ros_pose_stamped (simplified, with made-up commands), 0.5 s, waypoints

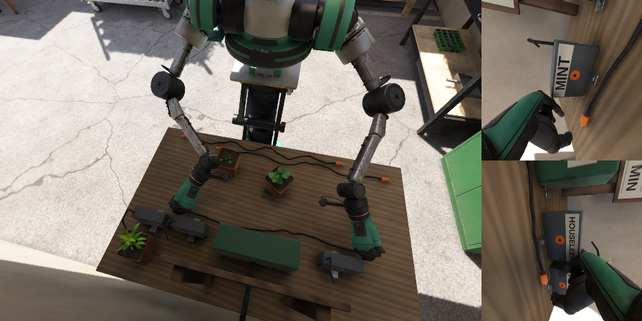R 594 -216 53, 14 -73 -67, 98 19 0, 19, tips 15 23 124, 15 71 126, 6 43 74, -10 40 66, -21 39 60. L 597 466 62, 12 70 -71, -99 9 -8, 19, tips 15 -23 124, 15 -70 125, 6 -44 74, -10 -41 66, -21 -39 60. Base. Camera 795 106 837, -48 -15 -86, -24 97 -3
right_pose: {position: {x: 0.5938, y: -0.2160, z: 0.0532}, orientation: {x: 0.580, y: 0.705, z: -0.260, w: 0.315}}
right_gripper: {position: 0.0194}
right_thumb: {thumb_x: 0.0154, thumb_y: 0.0228, thumb_z: 0.1239}
right_index: {index_x: 0.0151, index_y: 0.0709, index_z: 0.1256}
right_middle: {middle_x: 0.0064, middle_y: 0.0434, middle_z: 0.0741}
right_ring: {ring_x: -0.0100, ring_y: 0.0401, ring_z: 0.0662}
right_little: {little_x: -0.0214, little_y: 0.0392, little_z: 0.0598}
left_pose: {position: {x: 0.5971, y: 0.4664, z: 0.0620}, orientation: {x: -0.635, y: 0.671, z: 0.230, w: 0.307}}
left_gripper: {position: 0.0193}
left_thumb: {thumb_x: 0.0149, thumb_y: -0.0227, thumb_z: 0.1243}
left_index: {index_x: 0.0152, index_y: -0.0704, index_z: 0.1252}
left_middle: {middle_x: 0.0062, middle_y: -0.0436, middle_z: 0.0743}
left_ring: {ring_x: -0.0097, ring_y: -0.0406, ring_z: 0.0657}
left_little: {little_x: -0.0214, little_y: -0.0392, little_z: 0.0598}
base: {forward: 0.0000, left: 0.0000, turn_left: 0.000}

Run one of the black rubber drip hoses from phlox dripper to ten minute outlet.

right_pose: {position: {x: 0.5979, y: -0.2154, z: 0.0112}, orientation: {x: 0.567, y: 0.716, z: -0.257, w: 0.316}}
right_gripper: {position: 0.0179}
right_thumb: {thumb_x: 0.0154, thumb_y: 0.0238, thumb_z: 0.1249}
right_index: {index_x: 0.0152, index_y: 0.0706, index_z: 0.1249}
right_middle: {middle_x: 0.0060, middle_y: 0.0435, middle_z: 0.0734}
right_little: {little_x: -0.0211, little_y: 0.0392, little_z: 0.0599}
left_pose: {position: {x: 0.5951, y: 0.4606, z: 0.0126}, orientation: {x: -0.631, y: 0.674, z: 0.227, w: 0.309}}
left_gripper: {position: 0.0165}
left_thumb: {thumb_x: 0.0152, thumb_y: -0.0246, thumb_z: 0.1239}
left_index: {index_x: 0.0155, index_y: -0.0696, index_z: 0.1249}
left_middle: {middle_x: 0.0062, middle_y: -0.0435, middle_z: 0.0747}
left_ring: {ring_x: -0.0097, ring_y: -0.0406, ring_z: 0.0666}
left_little: {little_x: -0.0204, little_y: -0.0392, little_z: 0.0596}
base: {forward: 0.0001, left: -0.0001, turn_left: 0.000}
